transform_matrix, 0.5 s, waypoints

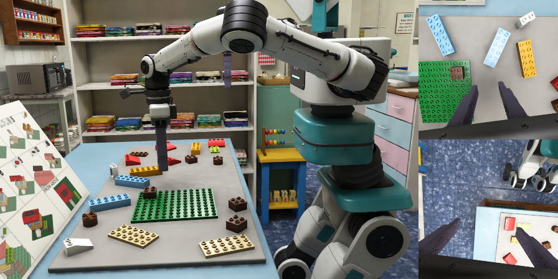R 341 -377 1080, 0 0 -100, 0 100 0, 128. L 530 147 920, 0 0 -100, 21 -98 -1, 48. Base. Camera 368 1077 1222, 3 -97 -25, -100 -3 -3
right matrix: -1.000 0.001 0.000 0.341 0.001 1.000 -0.001 -0.377 0.000 -0.001 -1.000 1.080; gripper: 0.128
left matrix: 0.977 0.212 -0.004 0.530 0.212 -0.977 0.004 0.147 -0.003 -0.005 -1.000 0.920; gripper: 0.048
base: 0.000 0.000 0.000

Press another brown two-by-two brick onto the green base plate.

right matrix: -1.000 0.001 0.000 0.341 0.001 1.000 0.000 -0.377 0.000 0.000 -1.000 1.080
left matrix: 0.889 0.458 0.001 0.479 0.458 -0.889 0.000 -0.042 0.001 0.000 -1.000 0.913
